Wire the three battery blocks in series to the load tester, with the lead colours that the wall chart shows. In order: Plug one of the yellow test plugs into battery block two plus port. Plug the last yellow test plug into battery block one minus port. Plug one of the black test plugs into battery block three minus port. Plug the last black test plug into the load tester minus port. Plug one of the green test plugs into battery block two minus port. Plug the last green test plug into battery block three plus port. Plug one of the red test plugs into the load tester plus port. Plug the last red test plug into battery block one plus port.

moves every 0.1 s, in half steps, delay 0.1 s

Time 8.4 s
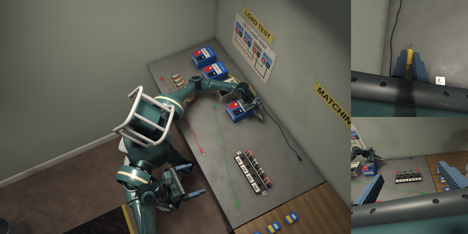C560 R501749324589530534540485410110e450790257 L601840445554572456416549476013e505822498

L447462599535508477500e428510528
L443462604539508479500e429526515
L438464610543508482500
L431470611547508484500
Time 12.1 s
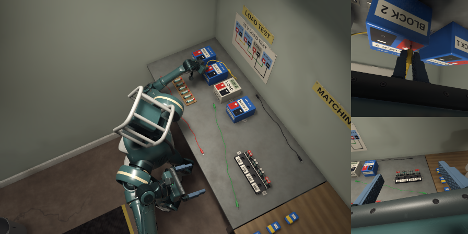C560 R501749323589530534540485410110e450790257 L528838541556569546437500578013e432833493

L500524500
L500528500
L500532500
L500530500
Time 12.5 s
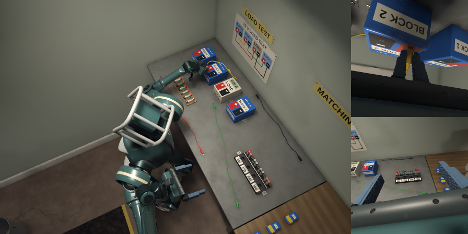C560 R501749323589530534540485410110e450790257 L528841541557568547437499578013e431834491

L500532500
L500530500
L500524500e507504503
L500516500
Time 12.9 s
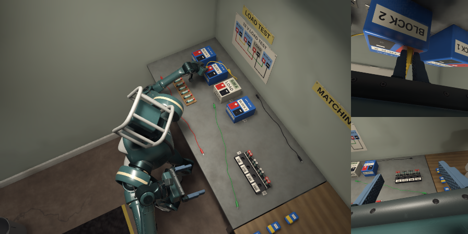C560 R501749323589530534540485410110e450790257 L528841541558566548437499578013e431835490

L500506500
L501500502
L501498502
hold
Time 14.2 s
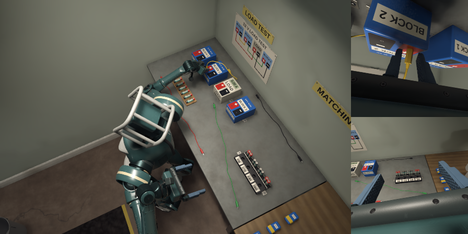C560 R501749324589530534540485410110e450790257 L528841541556569546437500578030e432834492

L482464476496500498500
L478446459491498494500
L486438435480496487500e499502498
L504440411465496480500e518512502
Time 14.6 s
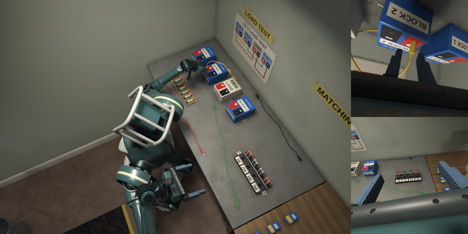C560 R501749323589530534540485410110e450790257 L524832534558569543437505577030e430832492

L522446395453494476500
L535452384442492476500
L540456378435490480500
L543458375431490485500
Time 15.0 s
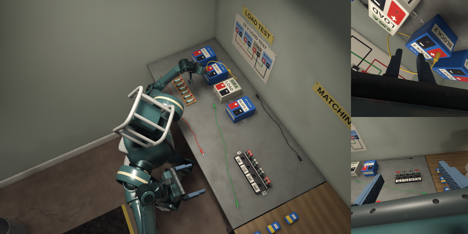C560 R501749323589530534540485410110e450790257 L529820512568570521437542565030e436835494

L540462374431490492500
L534468373432492501500
L530478371434492509500
L526488371436490515500
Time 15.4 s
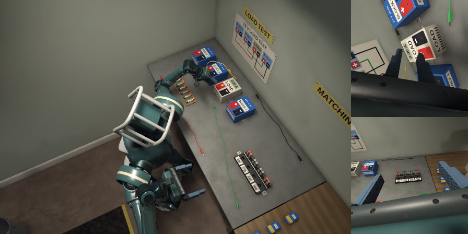C560 R501749323589530534540485410110e450790257 L536813485569572491434568532030e450833500

L522494369438490521500e554472525
L519496368441490526500e553464527
L519498368444490531500e559454528
L521498370449490535500
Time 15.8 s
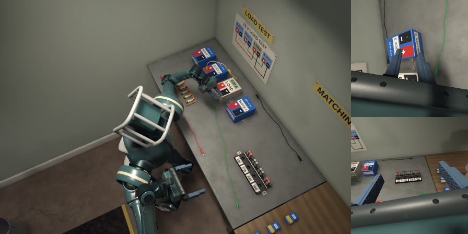C560 R501749324589530534540485410110e450790257 L540812458558573465421561498030e463827506

L521496370453490542500
L519496368458488546500
L518498374464488547500
L518498384470490546500
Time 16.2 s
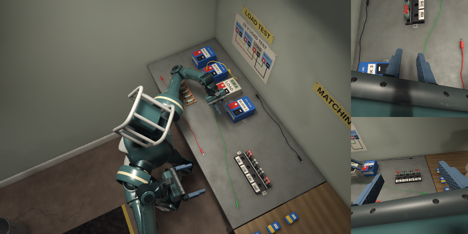C560 R502749324589530534540485410110e450790257 L544811430538575446408529475030e480812511

L516498406477492539500
L511498436487494528500
L507498462492496517500
hold
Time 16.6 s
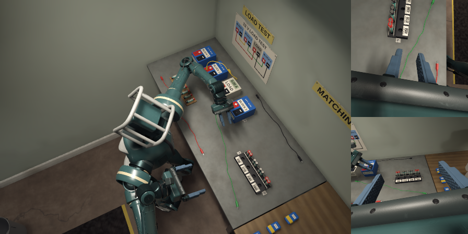C560 R502749323589530534540485410110e450790257 L546811413522575438405502468030e496794510

hold
hold
B500500501
B500501506
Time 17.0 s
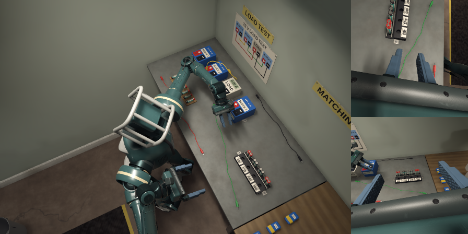C560 R501749324589530534540485410110e450790257 L546811412521574437405500468030e497792509

B500502512
B500502518
B500503524
B501504530
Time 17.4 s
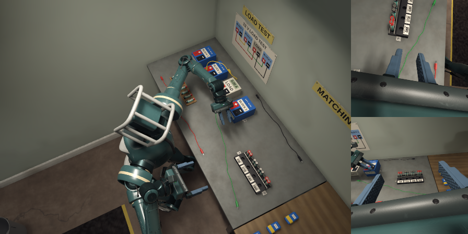C560 R504749327587530538544485411110e454790258 L545811417524574438407500464030e494792511

B501505536
B501506542
B500506547
B500507552
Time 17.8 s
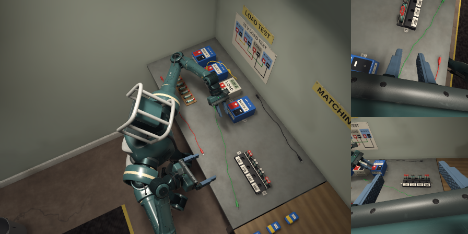C560 R512749337583530548553485417110e469790262 L543811432531574441411500454030e481792519

B501508557
B501508562
B501509566
L499500498 B501509570
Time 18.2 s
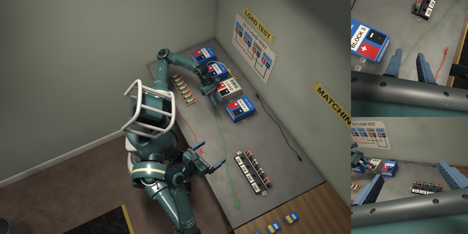C560 R521749354573530561567485427110e491790273 L535811453541574447421500439030e460792528

B501510573
B501510576
B501511579
B501511582
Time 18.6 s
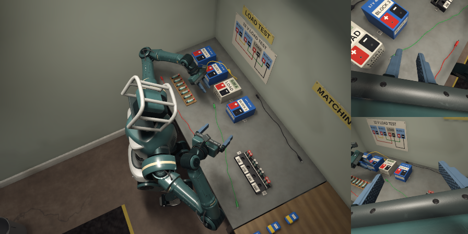C560 R528749378558530576581485444110e516790291 L520811477551574457436500423030e432792534

B501511584
B501511585
B501512586
B501512587
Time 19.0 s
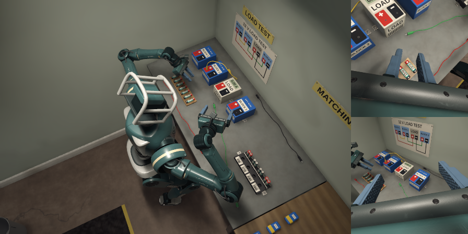C560 R530749406537530588593485466110e539790319 L497811500560574471457500410030e398792533

B500512587
B500512587
B501511586
B501511584
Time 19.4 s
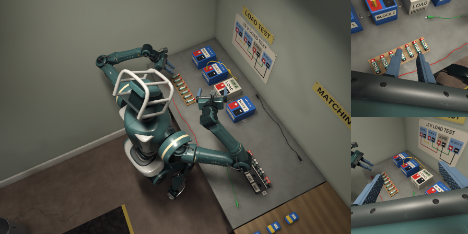C560 R524749435513530594598485491110e555790353 L468811517566574488482500402030e364792523

B501511583
L500500500 B501511581
B501511578
B501510575
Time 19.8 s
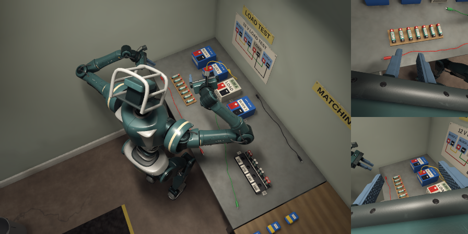C560 R512749459490530595598485515110e563790388 L438811526567574504507500400030e335792506

B501509572
B501509569
B501509565
B501508560
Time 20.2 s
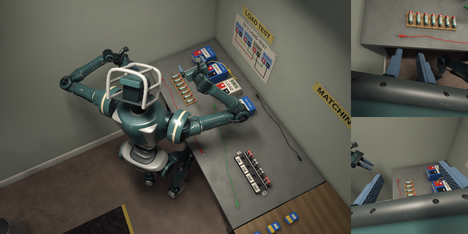C560 R497749478470530590592485536110e561790419 L411811527564574518528500404030e313792485

B501507555
B500507550
B500506545
B501505540
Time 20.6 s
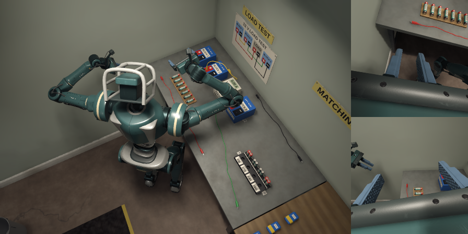C560 R483749489456530585585485550110e556790443 L390811524561574528543500410030e300792467

B501505534
B501504528
B500503521
B500502516
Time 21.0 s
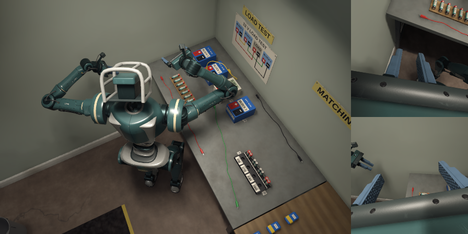C560 R474749495448530580580485558110e550790457 L378811521558574534551500414030e294792454

B500501510
hold
hold
R503502501
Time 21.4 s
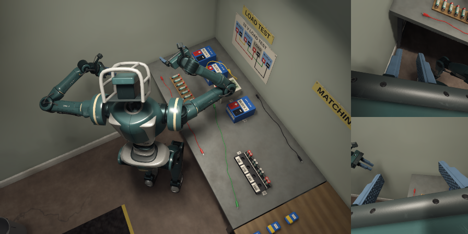C560 R471749497446530579579485560110e548790462 L375811520557574535553500415030e292792450

R512512507497500499500
R524526515496502498491
R546548527493504497500
R567568537491504497484
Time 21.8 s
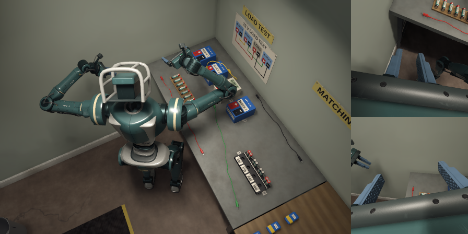C560 R475752499447532579579485559104e550793459 L375811520557574535553500415030e292792450

R582584545488506496500e521582426
R588592550486508497492e509580432
R590596554485508495500e501576442
R590598554485506495492e493566452
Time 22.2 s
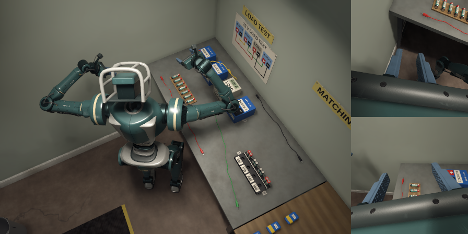C560 R492770509451540578581489557085e553809445 L375811520557574535553500415030e292792450

R591596553485508495500e489558462
R590596551485508495492
R589596552485508495500
R590596554485508495492
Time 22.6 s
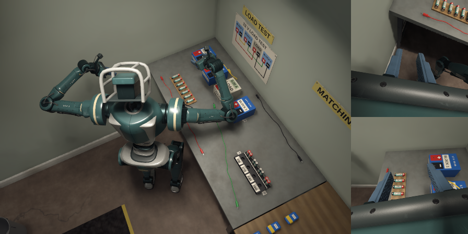C560 R512790520456550575584492554069e551822437 L375811520557574535553500415030e292792450

R590596554483508496500
R589596552484508498493
R589596552486508497500
R590594554485510495492e491508520
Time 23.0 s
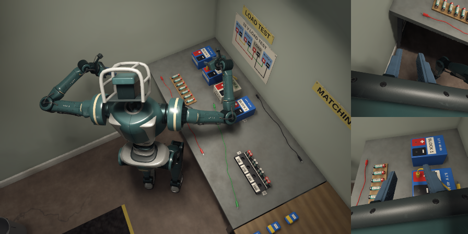C560 R531810531461559571586496550053e550826434 L375811520557574535553500415030e292792450

R590592554485510495500e490504533
R589594552486508497493e490500540
R589594552486508497500e487496549
R588592550486508497497
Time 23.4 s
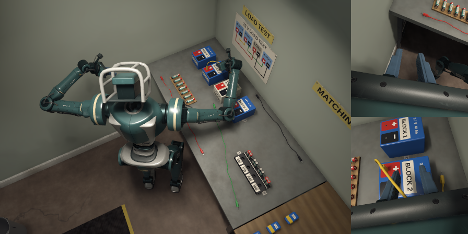C560 R551831542467567567589499546038e548827440 L375811520557574535553500415030e292792450

R583588547487508501500
R573578539489508505500
R556570528488506503500
R551582527487506499500
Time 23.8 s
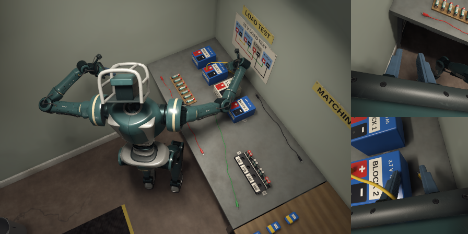C560 R564841550465569563590506543040e545823453 L374811518557574536553500415030e292791450

R540582522
R510516508498500501500
L512502511
R512516511501502494505
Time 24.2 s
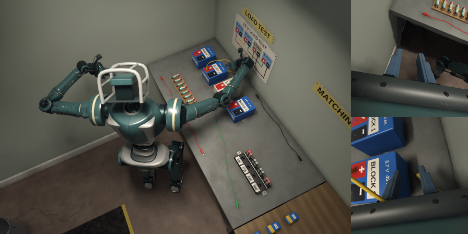C560 R567843551458568560588515545035e544817460 L375812520557574535553500415030e292792450

hold
hold
hold
hold
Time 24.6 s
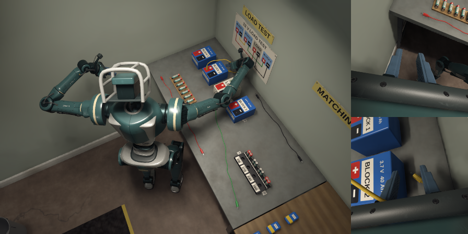C560 R567844552461569561589512544041e544818459 L375811520557574535553500415030e292792450

hold
R507488496
R514478489501502497500
R521464477501502494500
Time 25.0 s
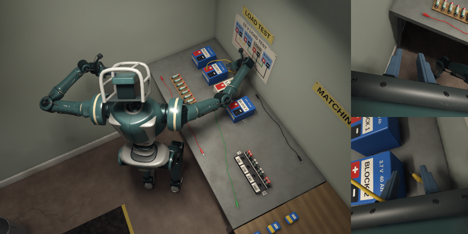C560 R569843551461569561589511544041e544818459 L375811520557574535553500415030e292792450

R526456466499502491500
R528448458500504486500
R526450455501504483500
R520458461500504486500
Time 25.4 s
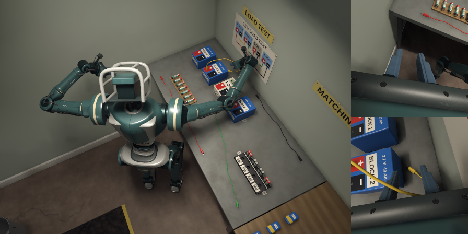C560 R574833544469572562591503541041e548816452 L375811520557574535553500415030e292792450

R515470471501502490500
R507486486
R502496496500500500500
R500500500
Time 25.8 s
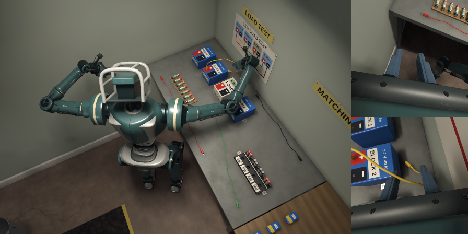C560 R576828538474573563592498540041e552815446 L375811520557574535553500415030e292792450

hold
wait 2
R502500489
R506498477
R513494461
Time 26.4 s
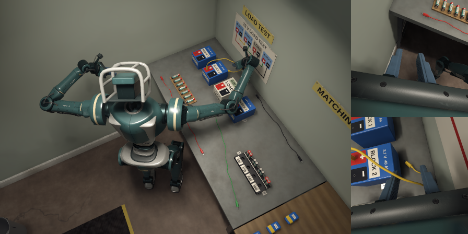C560 R576828538474573563592498540041e552815445 L375811520557574535553500415030e292792450

R513494454e508504461
R511494457
R506498470
R505500485
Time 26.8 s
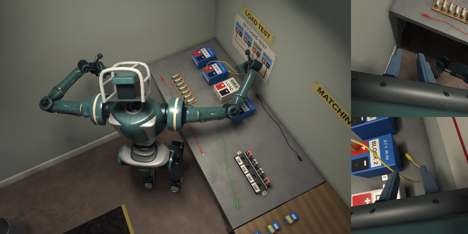C560 R579827529474573563592498540041e554815437 L375811520557574535553500415030e292792450

R502500496
hold
hold
R494508513500498500500
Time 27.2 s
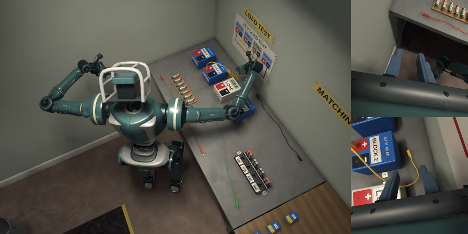C560 R579827527474573563592498540041e554815435 L375811520557574535553500415030e292792450

R487518528500494500496
R478532550500490500500
R473540565500486500496
R470546572500484500500
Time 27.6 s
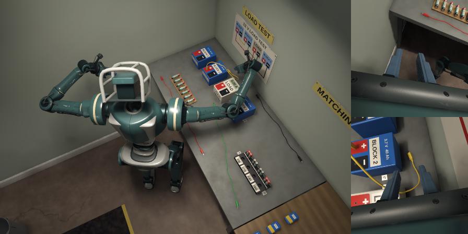C560 R577830533472573562590498544037e552816441 L375811520557574535553500415030e292792450

R471546566500486500500
R477546553499492498500
R483546540
R486548533500500500500
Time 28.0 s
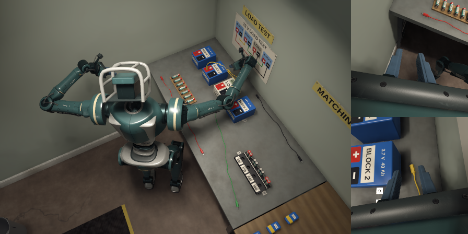C560 R571840547466574558585498552035e547816455 L375811520557574535553500415030e292792450

R487546528
R491536520
R494522513
R497510507
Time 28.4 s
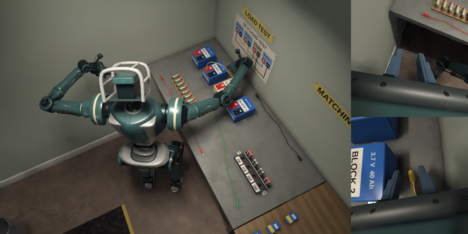C560 R569849553466574558585498552035e543817460 L375811520557574535553500415030e292792450

R499504503
hold
hold
R500500500500502500500
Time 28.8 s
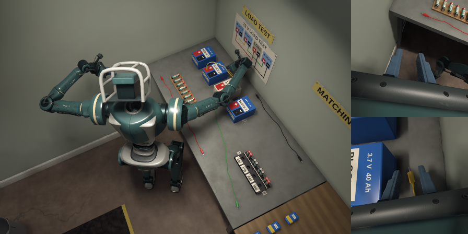C560 R568851554466574558585498552035e543817461 L375811520557574535553500415030e292792450

R500504500500504500500
R500510500500508500500
R498518501500510500500
R498526501502508499500
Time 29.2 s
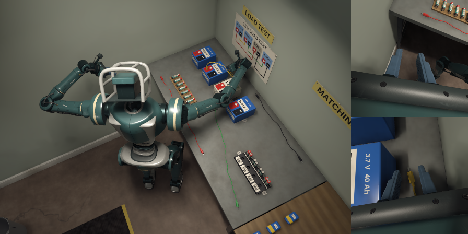C560 R568852554468574559587498549035e543819460 L375811520557574535553500415030e292792450

R500534500500504500495
R500534500500502500500
R501530502
R500522500
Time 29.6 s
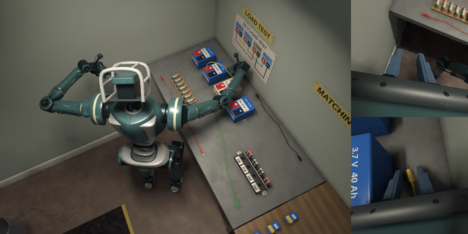C560 R568859554470574561589498546030e542822458 L375811520557574535553500415030e292792450

R500520500500500500470
hold
R501518502
hold
